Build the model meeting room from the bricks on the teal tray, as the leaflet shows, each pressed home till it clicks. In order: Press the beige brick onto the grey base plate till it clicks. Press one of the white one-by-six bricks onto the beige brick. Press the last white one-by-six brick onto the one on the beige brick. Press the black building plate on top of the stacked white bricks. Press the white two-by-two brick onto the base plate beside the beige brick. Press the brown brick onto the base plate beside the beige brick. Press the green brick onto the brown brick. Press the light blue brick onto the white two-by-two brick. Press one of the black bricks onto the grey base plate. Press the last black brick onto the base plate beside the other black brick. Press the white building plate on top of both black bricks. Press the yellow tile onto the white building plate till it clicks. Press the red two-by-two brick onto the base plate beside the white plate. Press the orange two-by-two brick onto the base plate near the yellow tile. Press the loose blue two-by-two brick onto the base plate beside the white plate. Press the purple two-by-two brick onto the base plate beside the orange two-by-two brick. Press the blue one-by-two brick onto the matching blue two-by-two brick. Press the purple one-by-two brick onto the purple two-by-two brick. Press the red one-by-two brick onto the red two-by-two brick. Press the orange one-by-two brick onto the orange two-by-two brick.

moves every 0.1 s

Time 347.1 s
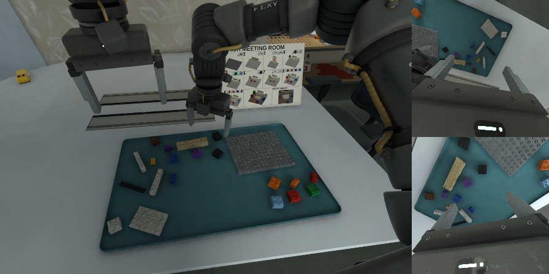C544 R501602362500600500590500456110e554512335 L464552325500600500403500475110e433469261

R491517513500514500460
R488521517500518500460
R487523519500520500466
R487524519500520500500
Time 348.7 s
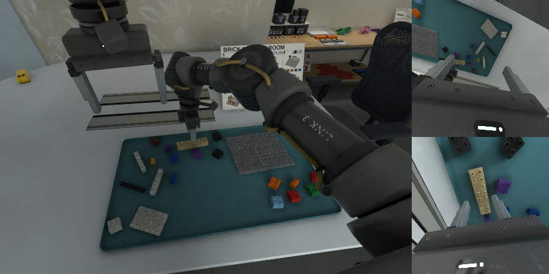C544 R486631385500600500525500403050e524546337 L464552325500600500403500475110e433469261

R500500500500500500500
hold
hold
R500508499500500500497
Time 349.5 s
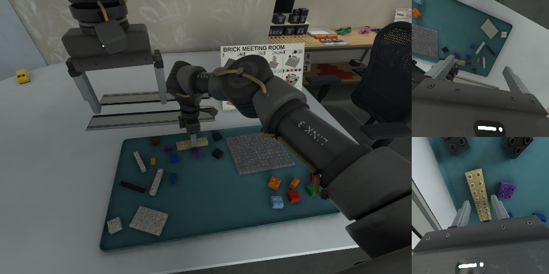C544 R486639384500600500525500403047e523551337 L464552325500600500403500475110e433469261

R499511500
R500505499
hold
hold
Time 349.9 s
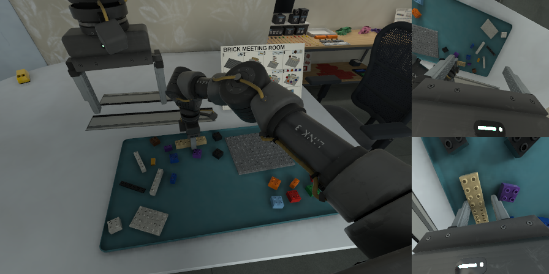C544 R486642384500600500525500403047e523553337 L464552325500600500403500475110e433469261

R501500500500500500460
R501500500500500500460
R500500500500500500460
R500499500500500500468
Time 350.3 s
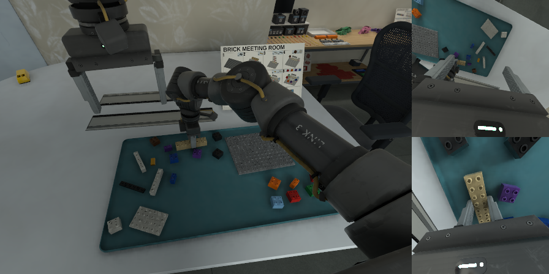C544 R486642384500600500525500403031e523553337 L464552325500600500403500475110e433469261

hold
hold
hold
R500490500
R501479499
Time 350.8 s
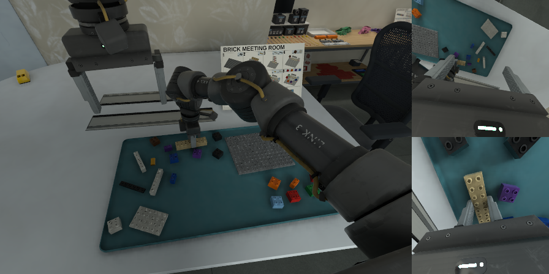C544 R486641384500600500525500403030e523552337 L464552325500600500403500475110e433469261

R505471498
R513471494
R528477489499501500500e543472512
R541486484e559476514
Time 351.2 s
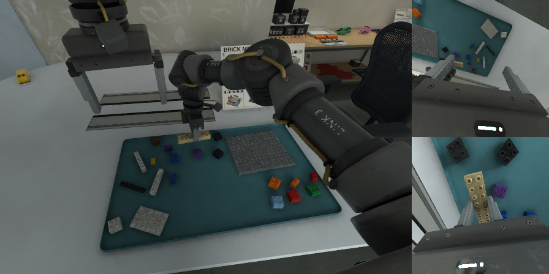C544 R491630382500600501524501403030e534542340 L464552325500600500403500475110e434469262

R550494481499501500500e566483512
R552498480499501500500e564490508
R553501479e563491503
R551500479499501500500
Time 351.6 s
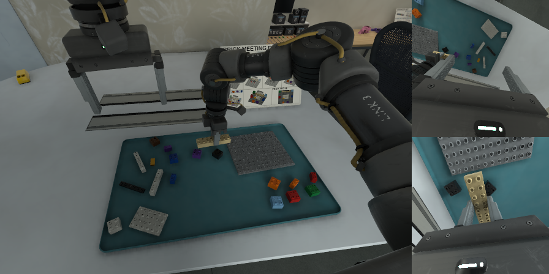C544 R511629375500600500523500403030e559537343 L464553324500600500403500475110e433469261

R552500478
R552500479500501500500
R552500480500501500500
R552501480
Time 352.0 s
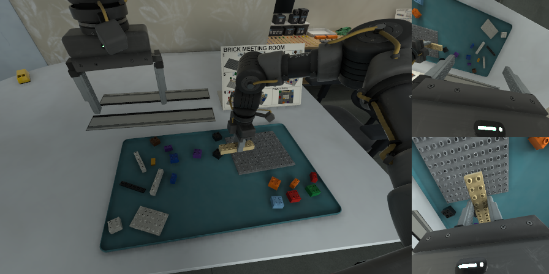C544 R532628366500600501522501402030e583536341 L464553325500600500403500475110e433469262

R551501480499501499500
R548500481
R539499484500501500500e537498484
R527500488
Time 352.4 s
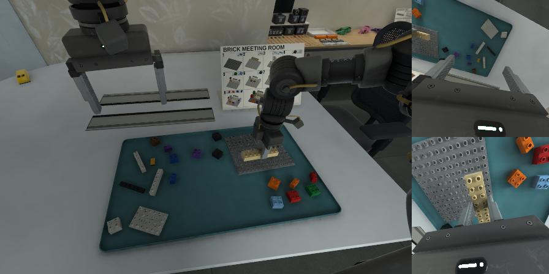C544 R551629359500600500521500402030e601536334 L464553325500600500403500475110e433469261

R517500492
R510500496
R505500499
hold
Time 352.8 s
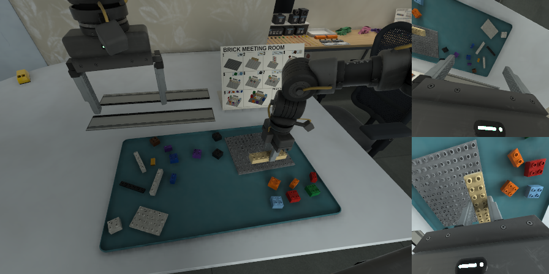C544 R556629357500600500520500402030e606536332 L464553325500600500403500475110e433469262

hold
hold
R500509500
R501519500
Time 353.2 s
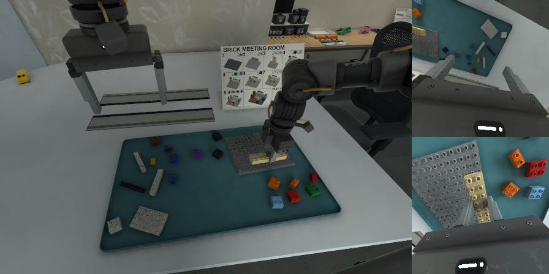C544 R556631357500600500520500402030e606536332 L464553325500600500403500475110e433469262

R501524500
R500521500500501500500
R500515500
R500509499
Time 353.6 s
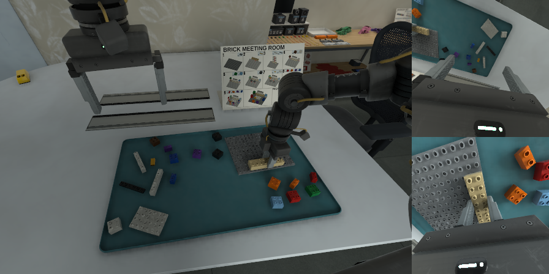C544 R556639357500600500520500402030e605542333 L464553324500600500403500475110e433469261

R500504499
hold
hold
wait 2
R501499500
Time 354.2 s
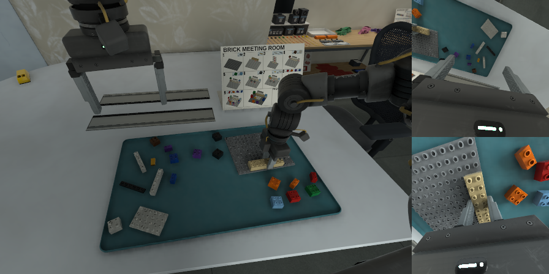C544 R556639357500600500520500402030e605542334 L464553325500600500403500475110e433469262

R502497500
R502496500
R502498500
hold
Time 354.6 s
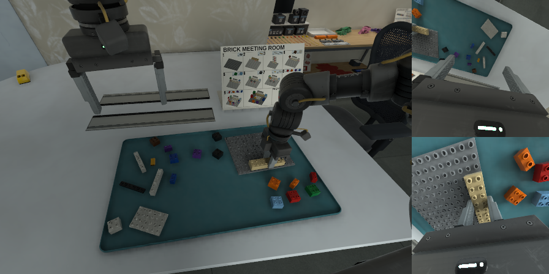C544 R557638357500600500520500402030e606542333 L464553325500600500403500475110e433469261

R500502500
R500503500
R500504500
R500504500
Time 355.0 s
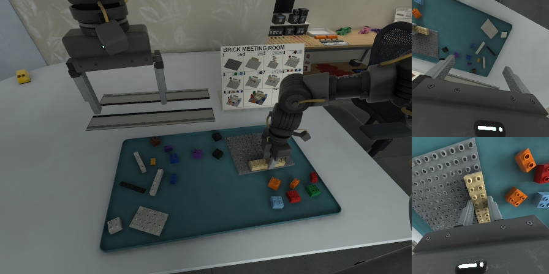C544 R557639357500600500520500402030e606543333 L464553325500600500403500475110e433469261

hold
R500504500
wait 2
R500502500
R500500500500500499512
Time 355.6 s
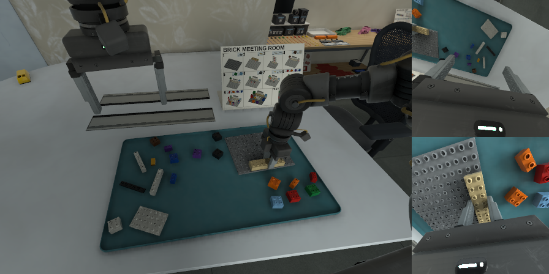C544 R557639357500600500520500402030e606543333 L464553325500600500403500475110e433469262

hold
hold
hold
R499498499
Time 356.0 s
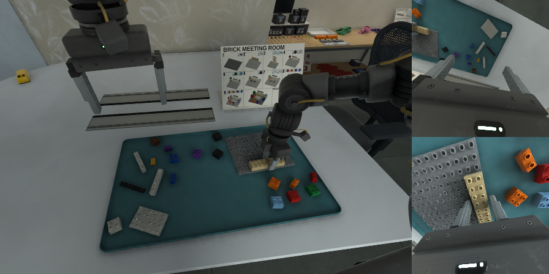C544 R557639357500600500520500402042e606543333 L464553325500600500403500475110e433469261

R497492499
R496487499e496488500
R497487499e499490499
R498490499e500493499
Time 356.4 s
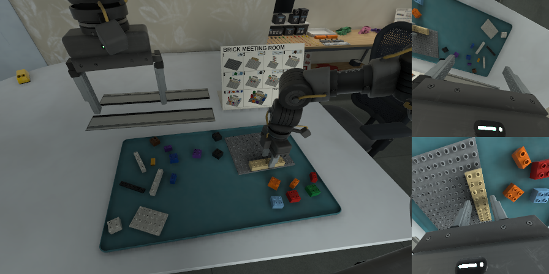C544 R556635357500600500520500402042e605539333 L464553325500600500403500475110e433469261

hold
hold
hold
R500500501500500500472
hold
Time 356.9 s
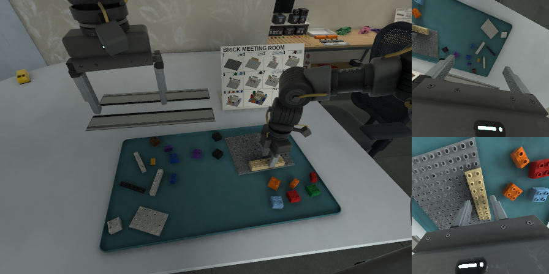C544 R556635357500600500520500402042e605539333 L464553325500600500403500475110e433469261

hold
hold
hold
hold
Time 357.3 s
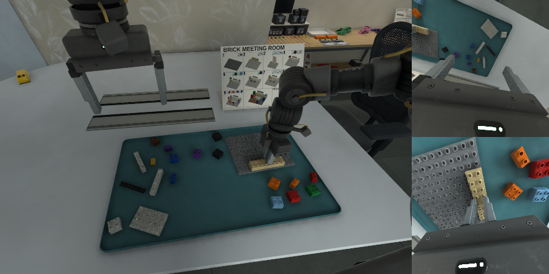C544 R556634357500600500520500402014e605539333 L464553325500600500403500475110e433469262

R500503499
R500508499
R500512499
R500513500
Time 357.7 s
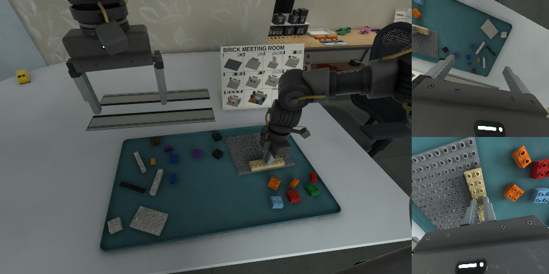C544 R556636357500600500520500402014e605540334 L464553325500600500403500475110e433470262

R500517500
R500523500
R501525500
hold
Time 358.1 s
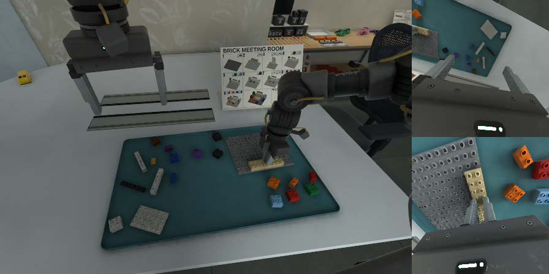C544 R556637358500600502520502402014e605541335 L464553325500600501403500475110e433470264

R501522500499500500500
R501522500501500501500
R500521500502500501500
hold
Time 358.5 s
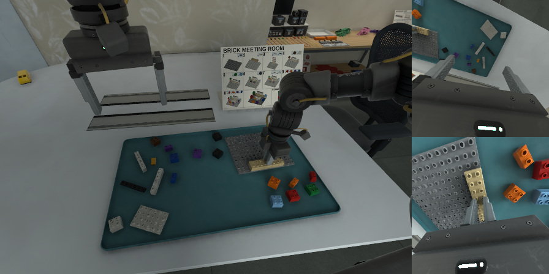C544 R556637358500600504520504402014e606541335 L464553325500600501403500475110e433470263

R500521501498500500500
R500520501495500499500
R500520501493500499500
R500520500492500498500
